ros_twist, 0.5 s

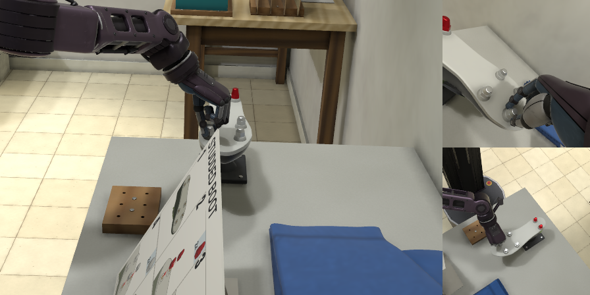R 585 -141 967, 0 0 -100, 100 0 0, 0, tips 3 31 105, 22 46 105, 5 38 58, -8 34 53, -18 33 48. Base. Camera 583 -1344 1499, 2 90 -43, 100 0 4

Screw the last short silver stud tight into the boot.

twist: {linear: {x: 0.000, y: 0.000, z: 0.000}, angular: {x: 0.00, y: 0.00, z: 0.00}}
gripper: {position: 0.000}
thumb: {thumb_x: 0.011, thumb_y: 0.000, thumb_z: -0.002}
index: {index_x: -0.002, index_y: 0.001, index_z: -0.001}
middle: {middle_x: 0.000, middle_y: 0.000, middle_z: 0.000}
ring: {ring_x: 0.000, ring_y: 0.000, ring_z: 0.000}
little: {little_x: 0.000, little_y: 0.000, little_z: 0.000}
cmd_vel: {linear: {x: 0.000, y: 0.000}, angular: {z: 0.000}}
